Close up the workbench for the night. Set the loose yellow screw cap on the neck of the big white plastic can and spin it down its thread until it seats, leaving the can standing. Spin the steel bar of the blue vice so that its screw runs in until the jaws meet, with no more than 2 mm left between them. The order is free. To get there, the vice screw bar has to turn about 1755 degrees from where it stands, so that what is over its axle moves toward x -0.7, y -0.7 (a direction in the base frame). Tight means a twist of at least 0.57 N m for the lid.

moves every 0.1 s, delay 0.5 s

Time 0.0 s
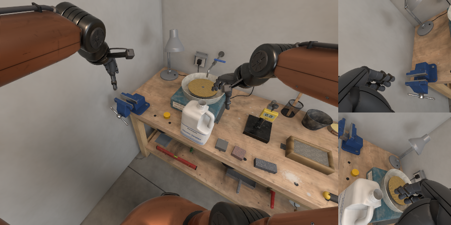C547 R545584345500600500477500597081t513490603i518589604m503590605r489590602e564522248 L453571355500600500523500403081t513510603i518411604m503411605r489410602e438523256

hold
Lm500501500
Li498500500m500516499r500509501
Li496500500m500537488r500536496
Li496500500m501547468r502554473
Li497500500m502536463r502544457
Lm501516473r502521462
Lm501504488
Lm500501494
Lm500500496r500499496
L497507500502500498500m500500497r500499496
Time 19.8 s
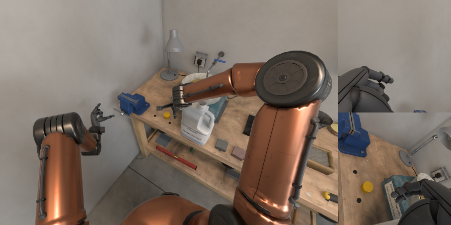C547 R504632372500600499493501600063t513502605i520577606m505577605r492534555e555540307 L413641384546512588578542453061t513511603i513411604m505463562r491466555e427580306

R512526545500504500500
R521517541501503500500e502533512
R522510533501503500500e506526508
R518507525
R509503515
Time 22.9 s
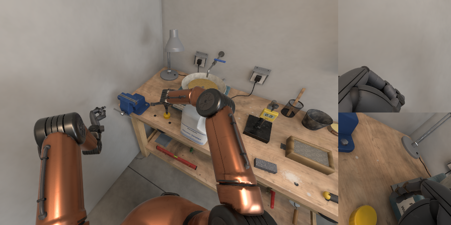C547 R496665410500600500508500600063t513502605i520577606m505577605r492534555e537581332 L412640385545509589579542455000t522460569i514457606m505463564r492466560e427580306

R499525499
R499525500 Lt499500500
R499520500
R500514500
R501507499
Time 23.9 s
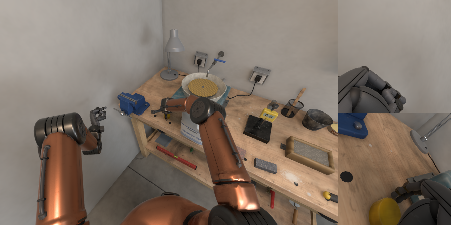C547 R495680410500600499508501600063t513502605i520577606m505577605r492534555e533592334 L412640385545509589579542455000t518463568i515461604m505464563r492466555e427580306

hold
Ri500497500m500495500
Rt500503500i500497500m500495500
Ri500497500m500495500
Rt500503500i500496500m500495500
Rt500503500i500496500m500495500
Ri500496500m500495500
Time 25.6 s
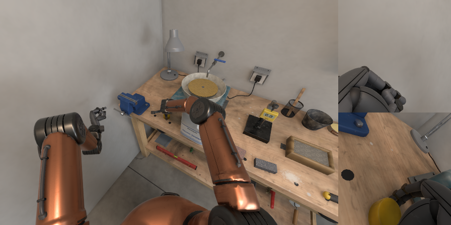C547 R495682410500600499508501600045t513507605i519564606m505564605r492534555e533592334 L412640385545509589579542455000t518463568i515461604m505464563r492466555e427580306

Rr500500498
Rt501516498i499490499m500491498r500500498
Rt502513499i499492499m499493499r500500498
R500499500r500500498
R500491500m500493498r500500498
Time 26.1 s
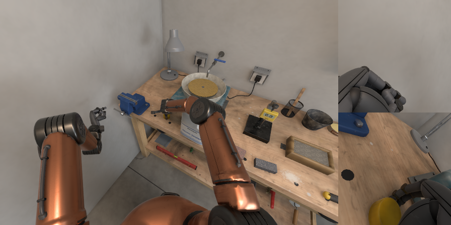C547 R495682410500600499508501600041t513509605i520564606m505562605r492534553e533592334 L412640385545509589579542455000t518463568i515461604m505464563r492466555e427580306

R500480500r500501498
R500467500500499500500
R500458499
R500448499500497500500r500501499e514468494
R499440499500495500500e517466491
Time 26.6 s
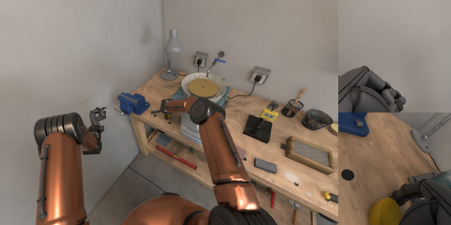C547 R495681410500600499508501600041t513509605i520563606m505561606r492534550e533592334 L412640385545509589579542455000t518463568i515461604m505464563r492466555e427580306

R500435500500494500500
R500434500499494500500 L501500499
R500434499499494500500 L511499495
R501435498500493500500 L523498490
R508438494500489500500 L536497485
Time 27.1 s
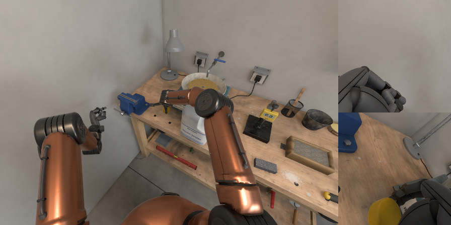C547 R495666410500600500506500600041t513508605i520563606m506561605r492535548e537579332 L412640385545509589579542455000t518463568i515461604m505464563r492466555e427580306

R517444487500483500500e531478484 L545496481
R529458478500477500500e547481480 L553495478
R539474471500471500500t500515498r500501499 L557496476
R545487467499469500500t500517498i499491498m499493498 L559496476501500500500
R546495466499468500500t500519497i499490498m499492497 L559496476e531496504
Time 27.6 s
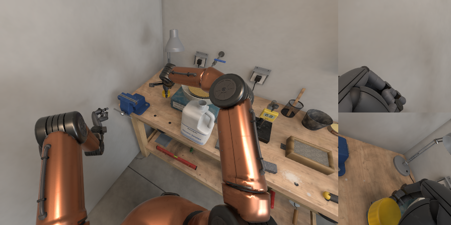C547 R496628409501600500494500600041t513508605i520563606m506561605r492536547e544563325 L417640383545509589579542455000t518463568i515461604m505464563r492466555e429579307

R545498466500468501500t501520497m500491497 L558496476
R546499466500469501500 L558496475
R542498468500471501500 L558496475
R537499472500474500500e532521485 L558496476
R530500477499479500500 L558496476
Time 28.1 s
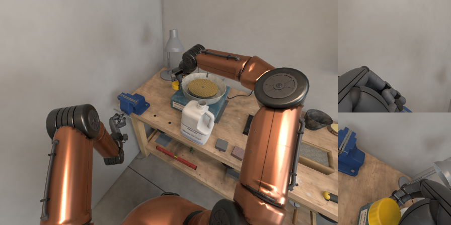C547 R511609397501600500452501588041t513508605i520563606m505561605r492536547e568553314 L445638371545509589579542456000t518463568i515461604m505464563r492466555e440573308

R523500483499484500500 L558496476e552499494
R513500490500491500500t502517498i499492498m499493498 L558496476e567495486
R505500496500497500500t502514499i499493499 L559496475e567495479
L559496476e564495472
R499500500t501514499m500494499 L558497478e564494464
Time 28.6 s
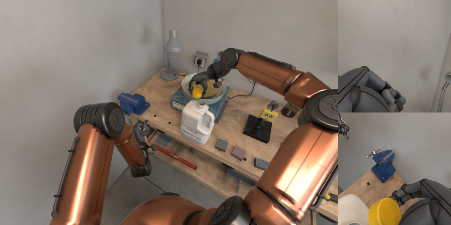C547 R534607381501600501413500550041t513509605i520562606m506561605r492537547e591560302 L476635358545509589579542456000t518463568i515461604m505464563r492466555e457572310

Rm500494498 L559499486e562496457
L560501495e556502454
L553505508e544509461
L543507519e526515479
L532507522e511516495
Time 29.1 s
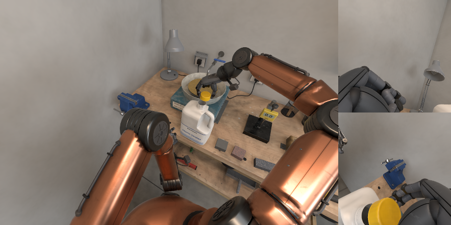C547 R540607376501600501407500536041t514508605i520563606m505561605r492537547e595564300 L508633345545509589579542456000t518463568i515461604m505464563r492466555e489571301

L523506519e505515501
L513503511
Rt499515498
hold
L499500500
